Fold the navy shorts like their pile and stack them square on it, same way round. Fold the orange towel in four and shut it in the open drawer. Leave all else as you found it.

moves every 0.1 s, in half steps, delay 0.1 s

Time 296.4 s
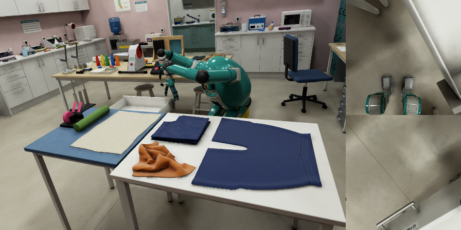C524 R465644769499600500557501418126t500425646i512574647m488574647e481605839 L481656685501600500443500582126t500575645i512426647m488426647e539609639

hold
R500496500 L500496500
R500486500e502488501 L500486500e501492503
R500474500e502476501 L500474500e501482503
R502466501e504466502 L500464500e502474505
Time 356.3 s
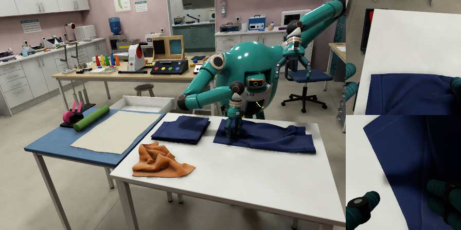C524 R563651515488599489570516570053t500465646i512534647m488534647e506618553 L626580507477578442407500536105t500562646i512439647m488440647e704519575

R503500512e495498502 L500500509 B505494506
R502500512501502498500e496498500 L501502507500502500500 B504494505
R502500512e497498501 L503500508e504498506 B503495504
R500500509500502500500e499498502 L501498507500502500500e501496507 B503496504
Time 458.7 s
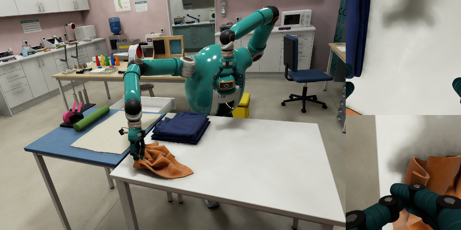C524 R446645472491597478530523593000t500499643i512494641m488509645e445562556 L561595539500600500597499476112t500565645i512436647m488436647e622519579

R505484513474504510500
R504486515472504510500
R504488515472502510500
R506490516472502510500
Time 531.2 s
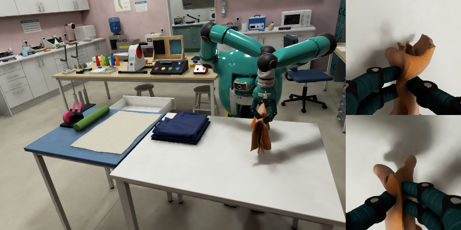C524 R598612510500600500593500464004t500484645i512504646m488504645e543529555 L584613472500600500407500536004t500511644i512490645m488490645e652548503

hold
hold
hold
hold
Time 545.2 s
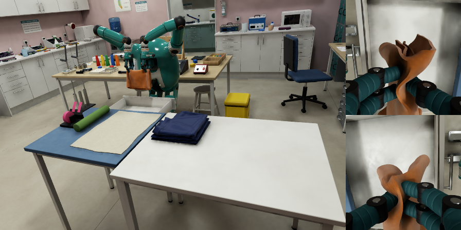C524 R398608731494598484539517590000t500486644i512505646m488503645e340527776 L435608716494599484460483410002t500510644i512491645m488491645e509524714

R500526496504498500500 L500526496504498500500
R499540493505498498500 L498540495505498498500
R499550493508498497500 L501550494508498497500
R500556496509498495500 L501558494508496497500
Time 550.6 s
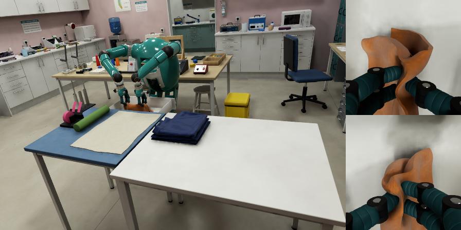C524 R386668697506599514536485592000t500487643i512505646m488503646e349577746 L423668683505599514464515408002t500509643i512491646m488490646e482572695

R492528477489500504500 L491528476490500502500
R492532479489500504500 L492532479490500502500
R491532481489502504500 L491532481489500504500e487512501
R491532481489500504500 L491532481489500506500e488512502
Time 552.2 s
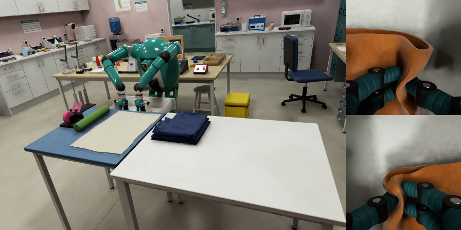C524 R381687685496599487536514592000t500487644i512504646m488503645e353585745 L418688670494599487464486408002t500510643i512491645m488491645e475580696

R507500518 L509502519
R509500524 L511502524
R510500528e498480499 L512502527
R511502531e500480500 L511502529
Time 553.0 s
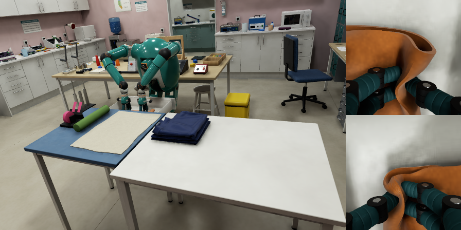C524 R385687696496599487536514592000t500487644i512504646m488503645e351579745 L423688682494599487464486408002t500510643i512491645m488491645e477575696

R512500532501500503500 L513502530
R511502531 L512502532
R512502532500500500500 L512502532
R512502532 L513502530
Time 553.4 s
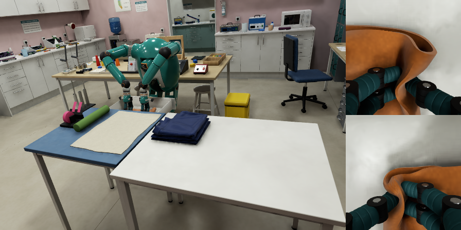C524 R388688703495599487536514592000t500487644i512504646m488503645e351577746 L426688688494599487464486408002t500510643i512491645m488491645e478573696

R511502529 L511502529
R510500526 L510502526e495492502
R508500521 L508502521
R505502513 L504502515498500499500
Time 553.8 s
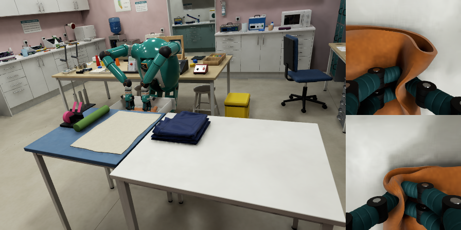C524 R390687709495599487536514592000t500487644i512504646m488503645e350575746 L428688694494599487464486408002t500510643i512491645m488491645e478571696

R501502507 L503502508
hold
hold
hold
R500502500e495508502
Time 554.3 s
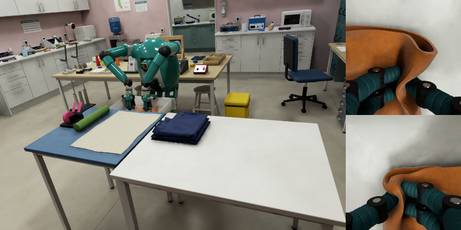C524 R391688711495599487536514592000t500487644i512504646m488503645e350575746 L429688696495599486464485408002t500510643i512491645m488491645e477571696

Re480526511
Re469540517
R500500500e467546521
Re469550521
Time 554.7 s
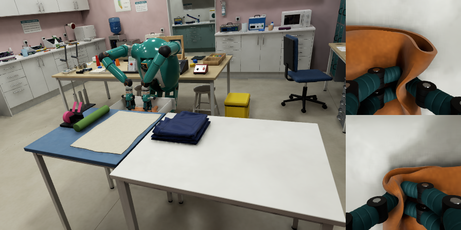C524 R391688711495599487536514592000t500487644i512504646m488503645e344583749 L429688696495599486464485408002t500510643i512491645m488491645e477571696

Re473548523
R498502499502500501500e480542520 L501502498503500499500
R497500497505500498500 L499500497505500498500
R500500496509500495500 L499502497511500496500
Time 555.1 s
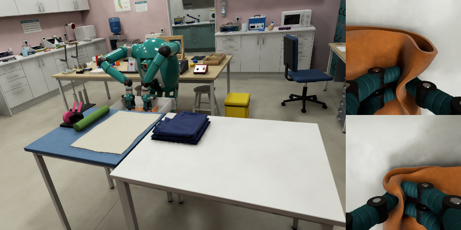C524 R391688711495599488536513592000t500487643i512504646m488503645e340590753 L429688696495599488464487408002t500510643i512491645m488491645e477571696

R500500496513500495500 L498502495516500494500
R500498496518498493500 L498500495518500493500
R499500493521498492500 L498500495521500492500
R499500493519500491500 L497500492521498492500
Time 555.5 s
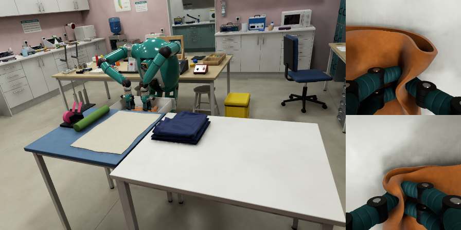C524 R391687710500600500536500593000t500487643i512505646m488503645e342592752 L428688695500600499464499407002t500510643i512491645m488491645e479574695

R499500493519500491500 L497500492521498492500
R497500492521500492500 L496500494521500492500
R497500492521500492500 L496500494521500492500
R499500493521500492500 L497502492521500492500
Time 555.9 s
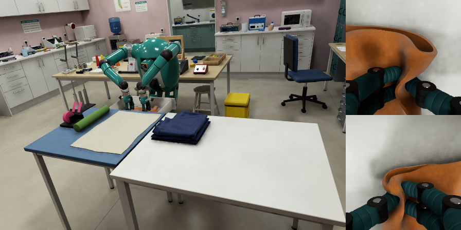C524 R390687709506599516536483592000t500487643i512505646m488503646e345595751 L428688694506599516465517408002t500509643i512491646m488491645e479581695

R499502493521500492500 L497502492521500492500
R497502492521500492500 L497502492521500492500
R497502492521500492500 L497502492521500492500
R497504492521498492500t500528484 L497504492521500492500
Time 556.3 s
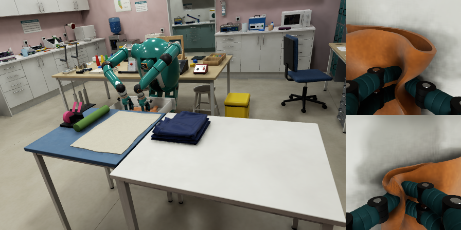C524 R390687708512594532534466588000t500488643i512505646m488503646e352600748 L427688693512594532466534412002t500509643i512490646m488490646e476589696

R496504489521498492500 L497504492521500492500
R496504489521500492500 L497502492521500492500
R497506492518500493500m500477486 L497504492519500491500
R496506494516500494500 L497504492517500492500
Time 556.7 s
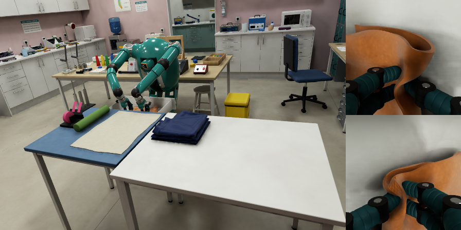C524 R389687706518587547531450581000t500488643i512505647m488504646e365607745 L427688691518587546469550419002t500509643i512490646m488490646e468599701

R497504497512500497500 L498502495513500495500
R500500500508500497500 L499502497508500497500
R499500502
hold
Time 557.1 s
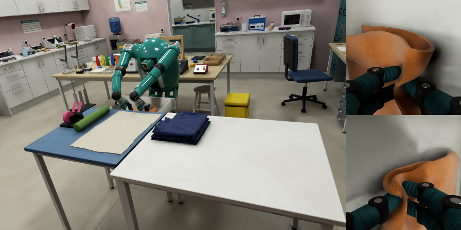C524 R389687706521582553530443576000t500489643i512505647m488504646e379611744 L426688691521582554470558424001t500509643i512490646m488490646e461605706

hold
hold
R498502495497500503500 L499500497497500501500
R496504489494500504500t500527484 L498500495495500502500t500475485i500522488m500523488
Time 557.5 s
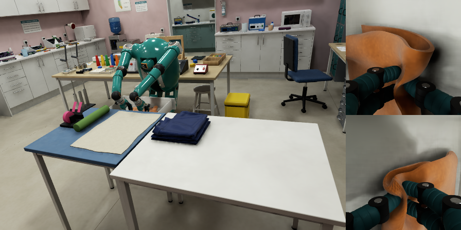C524 R389687706520583553530444577000t500489643i512505647m488504646e378610744 L426688691521582553470557423002t500509643i512490646m488490646e462605705

R494504489491500505500t500521489i500481489m500484490 L498500490489500504500t500480489i500517491m500518491
R496502489487500505500t500507498i500497496m500499497 L498500490487500505500t500483492i500515493m500516493
R494500489484502506500t500497502i500507499m500509500 L497498488484500506500t500488495i500511495m500511495
R495500487484502506500t500495503i500509500m500511501 L496500489484500506500t500500499i500501499m500501499
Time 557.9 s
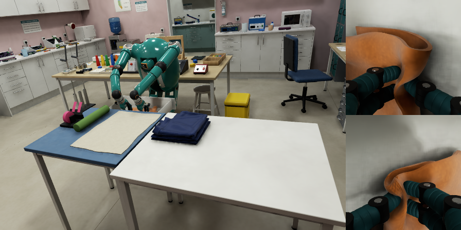C524 R388688703517588545532452582004t500488644i512509646m488508646e367607744 L426688688518588545468548418003t500509643i512489646m488490646e467599701

R495500487484500506500t500492503i500510500m500512501 L496498489484500506500t500508502i500494500m500494500
R495500487483500508500t500492501i500509500m500510500 L495498487483500508500t500508502
R494500489483500508500t500494500i500510500m500507500 L495498487483500508500t500511502i500491500m500491500
R496498489482500505500i500506500m500503500 L496500489482500505500i500494500m500494500
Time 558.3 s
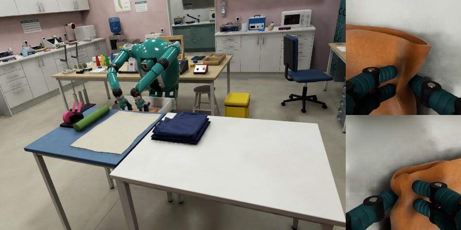C524 R387688700512593534534464587024t500480646i512520646m488520646e360603745 L425688685513593533466536413017t500518645i512483646m488483646e471593698

R496498489482502505500t500497500i500503500m500502500 L496500489482500505500t500506500i500494500m500494500
R496498489484502506500t500495500i500502500m500504500 L496498489483500508500t500503500m500496500
R496500489483500508500 L496498489483500508500t500504500i500496500m500495500
R496500489483500508500t500496500i500502500m500504500 L497498492484500506500t500504500i500496500m500496500e507470494
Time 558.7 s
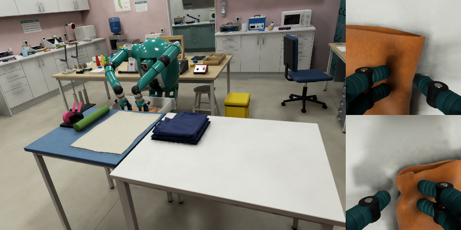C524 R386688697507598521536478591032t500475646i512525646m488524647e354599747 L424688683508597521465522409030t500524646i512477646m488477646e474588697

R495498491484500506500t500496500i500504500m500504500 L495498491484500506500t500505500i500495500m500495500
R495496491482500505500t500496500i500504500m500504500 L496496489483500508500
R496496489482500507500t500496500i500506500m500506500 L497496488482500507500t500505500i500495500m500495500
R497494488484500506500t500496500i500505500m500505500 L495494487484500506500i500496500
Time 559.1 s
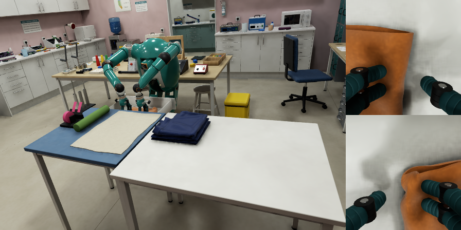C524 R385687695502600508537492593042t500470646i512529647m488529647e350595748 L422687680503600508464508407040t500529646i512472646m488472646e475582696

R494488484485500504500t500496500i500507500m500506500 L495490487484500506500t500505500i500495500m500495500
R492482483487500505500t500496500m500505500 L494482484486500507500i500496500
R494472484489500506500t500496500i500503500m500503500 L494472484489500504500t500504500i500496500m500496500
R496466485491500505500i500499500m500501500e496468498 L493466486492500503500
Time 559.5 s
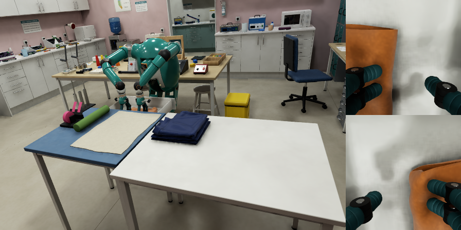C524 R383683691498600497536503593052t500466646i512536647m488535647e348591748 L421684677499600497464497407049t500534646i512467646m488467646e476576696

R497478492i500499500m500499500 L495476491
R499494497
hold
L500500500
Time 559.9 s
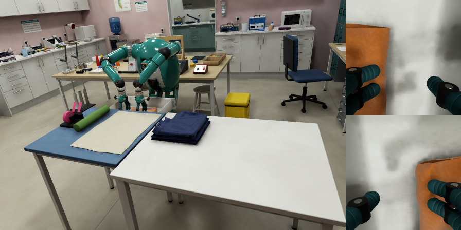C524 R383681690497600496537505593053t500465646i512535647m488535647e348588748 L421681676498600496463495407052t500535646i512466646m488466646e477574696

R499496502 L502496501
R497486507 L508486501
R495472511 L514472504
R494458519498500499500 L520458509
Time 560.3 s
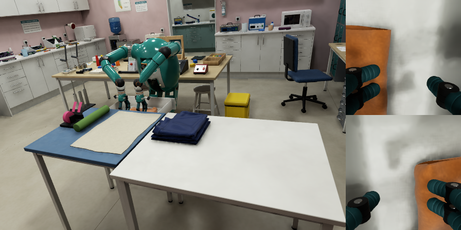C524 R382677691497600496536505593053t500465646i512535647m488535647e346586749 L422677676498600496463495407052t500535646i512466646m488466646e479571695

R494448528 L528448512498498499500
R496446535 L531446518
R499448539 L534448523500500500500
R502452545503500499500 L535452530
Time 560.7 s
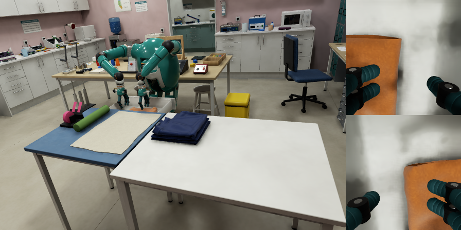C524 R381666698498600495537506593053t500465646i512535647m488535647e338577753 L429666680498600495464494407052t500535646i512466646m488466646e487560696

R505456548503500497500 L535456535504500500500
R507460553505500498500 L536460542505500498500
R510462557505500498500 L537464546505500498500e532460512
R514468558505500498500 L538470549503500497500
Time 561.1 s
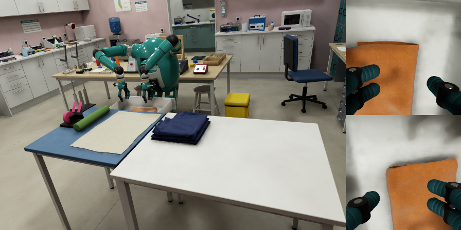C524 R383657710499600497537503593053t500465646i512535647m488535647e333570759 L437657689499600497464497407052t500535646i512466646m488466646e495550698

R515476557e488474517 L535476550503500497500
R514484548504498500500 L527484542505500498500
R511488535 L520490530
R505494519503500499500 L511494516
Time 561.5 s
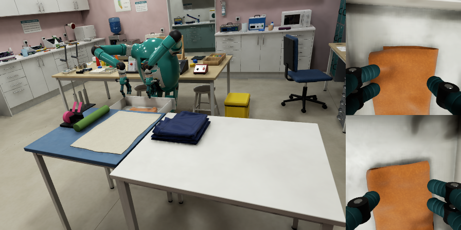C524 R386652720500600499536501593053t500465646i512535647m488535647e330565762 L443653698500600499464499407052t500535646i512466646m488466646e500545700

L504498506
hold
hold
R502500501500494500500t500501500 L504498500t500502500i500498500m500498500
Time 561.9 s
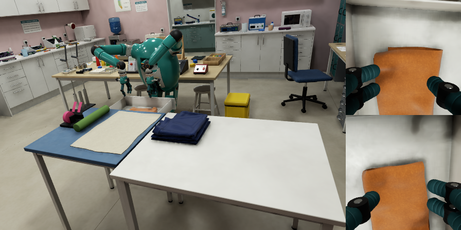C524 R386652721500600500536500593053t500465646i512535647m488535647e330565762 L443652699500600500464500407052t500535646i512466646m488466646e501545700

R503500503500486500500t500503500i500497500m500497500 L510496502t500504500i500496500m500496500
R504502506500478500500t500506499i500496499m500496499 L518494503t500504500i500495500m500495500
R503502508499474502500t500504500i500497500m500497500 L522494505t500504500
R504502511499470502500t500506499i500496500m500495500 L524492504t500505500i500494500m500495500
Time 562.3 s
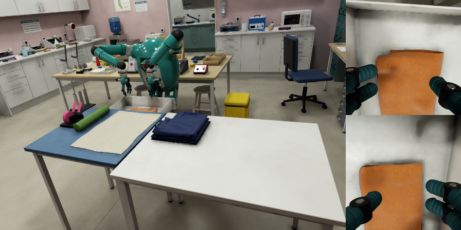C524 R387652722500600500522500598046t500469645i512532646m488532646e330566762 L447651700500600500464500407060t500539646i512462646m488462646e504544701

R507502514500466500500t500513497i500490498m500490498 L526492505i500496500
R507504518500466500500t500502500i500499500m500499500 L528492506t500507500i500493500m500493500
R508506521497466501500t500508498i500494499m500494499 L528492506t500504500i500497500m500496500e533502505
R510506522497466501500t500496502i500500501m500500501 L526492505t500507500i500493500m500492500e537504505
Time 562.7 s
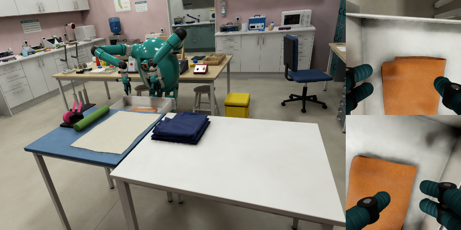C524 R388653726499600499496501600034t500476644i512527646m488527646e329566763 L453649701500600500464500407072t500545646i512456647m488456646e511543703

R509506524500468500500t500503500i500497500m500497500e503496499 L526494505t500503500i500496500m500496500e535508504
R510506526500468500500t500498502i500499501m500499501 L526494505t500508500i500492500m500492500e537510505
R512506527499466502500t500505499i500497500m500497500 L526494505t500503500i500496500m500497500e536508507
R511510529499466502500t500513496i500490498m500490498 L526494505t500508500i500492500m500492500
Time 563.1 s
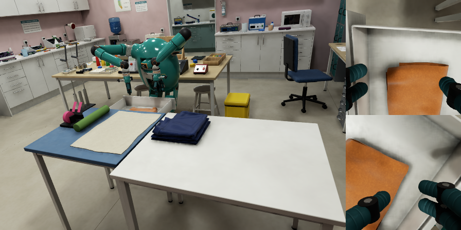C524 R391655732499600498471501596030t500477645i512525646m488524646e330566762 L459648702500600500464500407085t500552646i512449647m488449647e519545704

R513508530500466500500t500502500i500496500m500496500 L524492504t500503500i500497500m500497500
R514510534500466500500t500503499i500497499m500496499 L526494505t500509500i500492500m500491500
R514512534500466500500t500496502i500500501m500500501 L526496505t500502500i500498500m500498500e533506510
R514512534500466500500t500502500i500499500m500498500 L526494505t500509500i500491500m500491500e535510511
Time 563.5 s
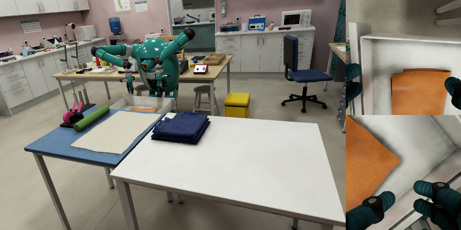C524 R393657739499600498447501585020t500482644i512519645m488519646e330567762 L464646703500600500464500407099t500559646i512443647m488443647e526545707

R514510534499466502500t500509497i500493498m500493498 L526494505t500502500i500498500m500498500
R515512537499468502500t500499501i500499501m500500501 L527496503501502498500t500509500i500491500m500491500
R515514537500468500500t500506498i500494499m500494499 L524494504t500502500i500498500m500498500
R518518545500466500500t500497503i500501502m500501502e512508488 L524494504t500508500i500491500m500492500
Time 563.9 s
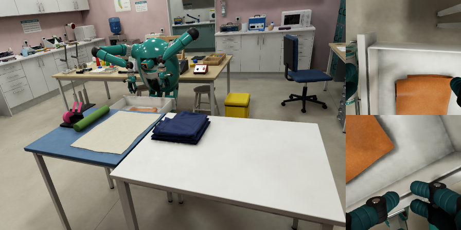C524 R396660747498600497427501568014t500485644i512516646m488516646e331569761 L470645704500600500463500407112t500565646i512436647m488436647e533546709

R521520553500466500500t500501500i500498500m500498500 L527494503t500502500i500498500m500498500
R523528558502466501500t500511496i500491497m500491497 L529496504t500508500i500492500m500492500
R523536558502466501500t500503501i500496500m500496500 L526496505t500503500i500498500m500498500
R520540546502470501500 L523496503t500506500i500494500m500494500
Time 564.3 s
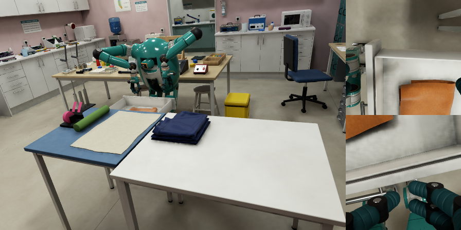C524 R401666759499600498412500547000t500492642i512510644m488509644e335574756 L476644705500600500463500407126t500572646i512429647m488429647e540547713

R511544529500476500500t500497502 L518498503
R505550513498486499500t500508497i500493498m500493498e514542488 L514500504
R500554504497496501500t500501500i500499500m500499500e512542492 L509500504
R500546500497500503500t500506497i500496498m500495498 L506500502
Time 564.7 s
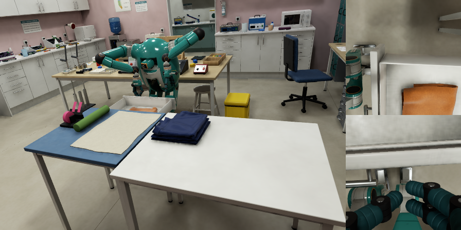C524 R403677763499600497407500536000t500494643i512508645m488507645e338584753 L479644706500600500463500407126t500575646i512426647m488426647e544548716

R500534500t500494503i500503502m500504502
R499520502t500495502
R500506500 L500500500
hold
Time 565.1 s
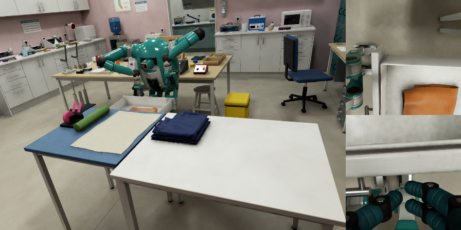C524 R403682763498600496407499536004t500489645i512510647m488510647e339588753 L479644706500600500463500407126t500575646i512426647m488426647e544548716

hold
R500500496498500499500
R497500492496500500500
R494500489495500502500
R493502486495500502500
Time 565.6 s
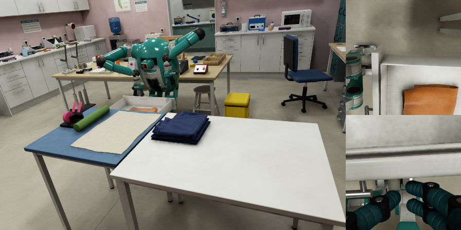C524 R402682762498600493407500536005t500488645i512511647m488511647e339588754 L479644706500600500463500407126t500575646i512426647m488426647e544548716

R493502482493500501500
R493500482492500503500
R491500481492500503500
R490502474489500504500
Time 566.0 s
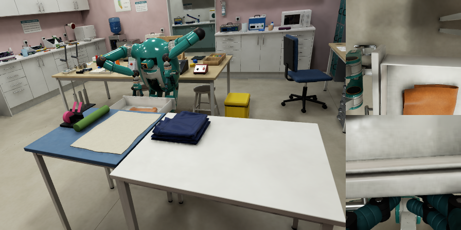C524 R401682759496599489407500536005t500488645i512511647m488511647e338588754 L479644706500600500463500407126t500575646i512426647m488426647e544548716

R489502471489500504500e503494497
R487502470489500504500
R486502466489500506500
R485502463487500505500
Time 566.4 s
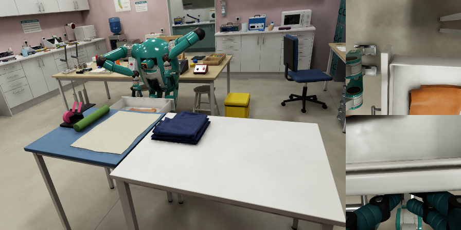C524 R399682753493598481407501536005t500488645i512510647m488511647e339587754 L480644706500600500463500407126t500575646i512426647m488426647e544548716

R485500463487500505500
R484502462486500507500
R484502461486500507500
R484502461484500506500e503496497
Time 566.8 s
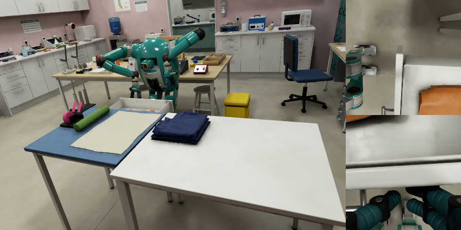C524 R396683745489595472407500536005t500488645i512510647m488511647e338588754 L479644706500600500463500407126t500575646i512426647m488426647e544548716

R484502462485500504500
R484500462487500505500
R484502462486500507500
R484502461486500507500i500501500
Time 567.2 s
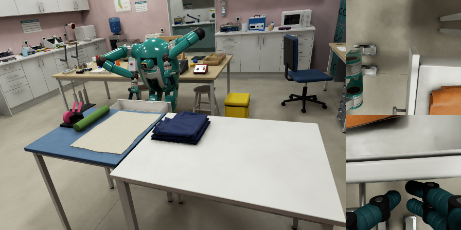C524 R393683737486592463407500536005t500488645i512510647m488511647e339588754 L480644706500600500463500407126t500575646i512426647m488426647e544548716

R486502461487500505500
R485502463485500504500
R484502462484500506500
R484500461486500507500e507500494
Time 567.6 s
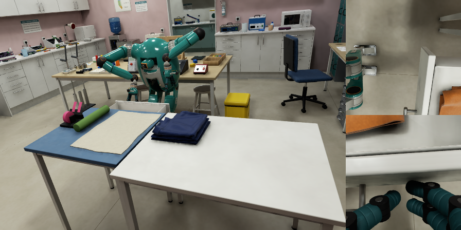C524 R390683730482587454407501536005t500488645i512511646m488511647e339590754 L480644706500600500463500407126t500575646i512426647m488426647e544548716

R484500461487500505500e507498494
R484500461487500505500
R484502462486500507500
R485502463486500507500
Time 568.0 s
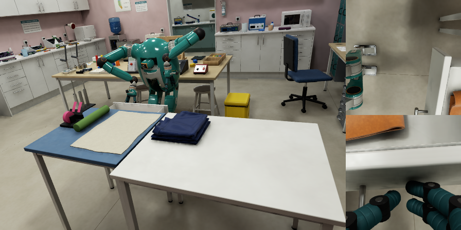C524 R387683723480582447407500536005t500488645i512511646m488511647e340590753 L480644706500600500463500407126t500575646i512426647m488426647e544548716

R485502463487500505500
R484502462485500504500
R484502462484500506500e506506496
R485502463487500505500e520492485
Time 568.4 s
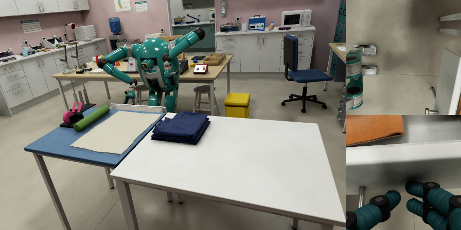C524 R383684714476574437407500536005t500488645i512510646m488511647e341592753 L479644706500600500463500407126t500575646i512426647m488426647e544548716

R485502463487500505500e542470468
R486502461487500505500e560460456
R486502461487500505500e568462458
R485502463489500506500i500501501e565470465
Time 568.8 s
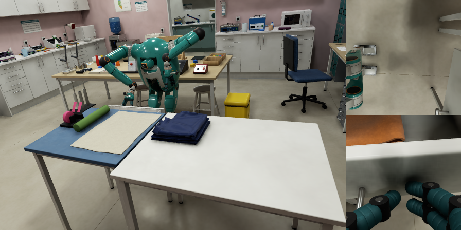C524 R381684706474567430407501536005t500488645i512511646m488511647e352585745 L480644706501600500463500407126t500575646i512426647m488426647e544548716

R484500462491500505500e544482480
R483500464494502504500e519492491
R486500468e505494498
R488498468e500494500
